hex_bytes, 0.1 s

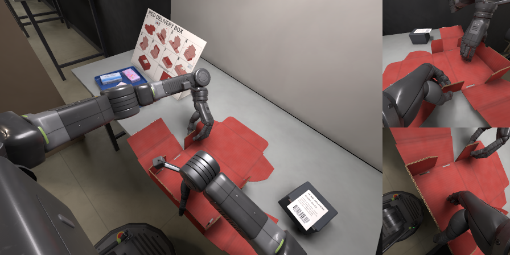R 50 592 182, -12 89 -44, 25 45 86, 96, tips 15 -9 122, 21 106 124, 4 107 125, -13 107 122, -28 104 102. L 75 576 421, -37 84 -40, -75 -2 66, 16, tips 15 -30 124, 21 -60 126, 4 -61 126, -12 -60 122, -28 -65 110. Base. Camera 635, 9 78 62, 99 -11 0

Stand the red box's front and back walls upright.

8008008008008008000008008008008008008008008008008008008008008008008017F8800800800800ECE8017EC80080081C8018008138008008178007FF819800800800800
